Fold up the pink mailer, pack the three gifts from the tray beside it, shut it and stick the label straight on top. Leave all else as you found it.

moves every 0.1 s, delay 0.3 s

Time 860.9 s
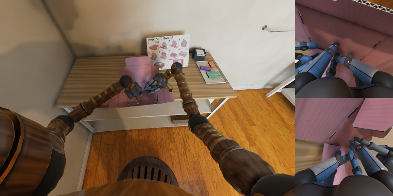C555 R504691401434574493426433492000t500528660i532505689m499536690r468505690e567650304 L477696389515594532462535415000t500472660i530494690m499463690r462496688e385646303 E508555

Rt500502499m500494500r498499500 Li508504501r493505503
Rr499499501 Li513504502
Rt500500499 Li514504503r493506503
R505494495500500501500t500502498m500495499
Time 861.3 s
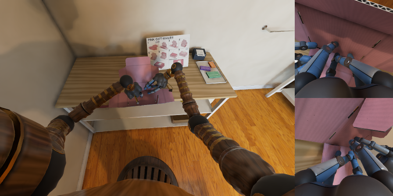C555 R504691401434574493426433492000t500529660i532505689m499539690r468504689e567650304 L476696389514594532462535415000t500472660i533495689m499463690r464496688e385646303 E508555

R513483485500500502500t500502498r499499500 Li514505503r493506502
R520474480500500503500t500501499r497499501 Li512505503
R525471481499500505500t500502498m500496499r500500499 Li511504503r492506502
R531474484498500507500r501500499 Li510504502
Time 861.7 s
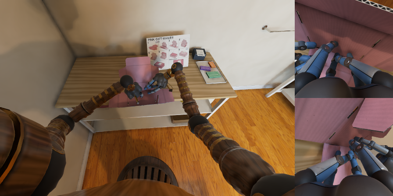C555 R506689400433574493427433492000t500528661i532505689m499537691r467504690e569652301 L476696389514594533462535415000t500472660i535495689m499463690r467496690e386646303 E508555

R537479487498501509500t500501499 Li505505501r493507502
R542488487499502509500 Lr490507502
R546498486499502508500m500497499 Li504504501r491507502
R547507483499503507500t500500499
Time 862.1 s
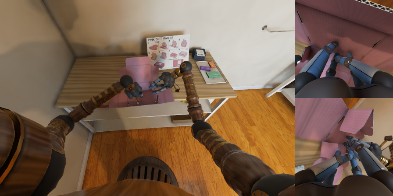C555 R515678393428570493431428493000t500528660i532505689m499536691r468503690e572655297 L476696389514593533462536415000t500472660i533495690m499463690r467496690e385646304 E508555

R547513481499505507500 Li504504502r493507501
R544518479500507507500m500499499 Lr492507501
R542522478500508506500t500503498m500499499 Lr494507501
R541524477500509505500 Li507504502r495507501
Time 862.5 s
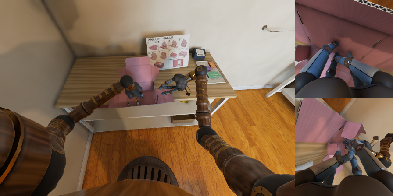C555 R537677385420559497441419497000t500527660i532505689m499536690r468503689e579661286 L476696389513593533462535415000t500472660i533495689m499463690r466496690e385646304 E508555

R539525477500509505500m500503501 Li505504501r496507501
R534526479500508505500t500501500m500504501 Li503504501r497507501
R528527483500506504500t500501499m500502501 Li507504501r496507501
R519529488499504502500 Li508504501r496507500
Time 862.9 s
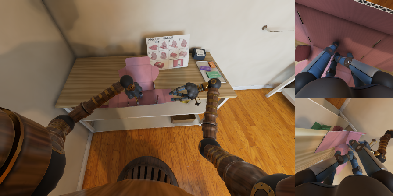C555 R553685377415552507448415503000t500529660i532505689m499535689r468503689e580666275 L476696389514593533461536415000t500472660i531495690m499463690r466496690e385646304 E508555

R511530493499503501500t500500499m500497500 Lr500507499
R501527497t500501500m500498500 Li510504502r497507500
R493522499m500497500 Li509504502r504507498
R486516499m500496500 Lr495507500
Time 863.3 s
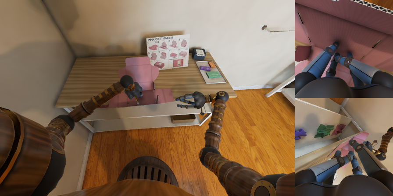C555 R566699370413546516454411509000t500529659i532505689m499539691r468503689e580670266 L476696389514593533461535415000t500472660i530495689m499463690r466496690e385646304 E508555

R481509499m500495499 Lr494507500
R478501498m500494499 Lr492507500
R478494499500499499500m500493498 Lr491506500
R482489500500497500500m500495499 Li507503501r491506499
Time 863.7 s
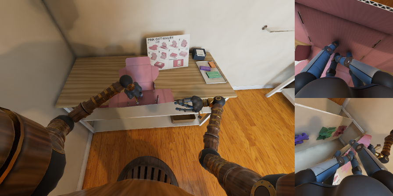C555 R562707369413546516455411509000t500529660i532505689m499540691r468503689e578671264 L476696389515594532462535415000t500472660i532495690m499463690r470497690e385646303 E508555

R489484501500494500500m500495499
R494479502500492500500m500495499r502501500 Lr488506501
R498474503500491500500t500501499m500495499 Li507503501r496506501
R498473503500490500500 Li506503501r497506502
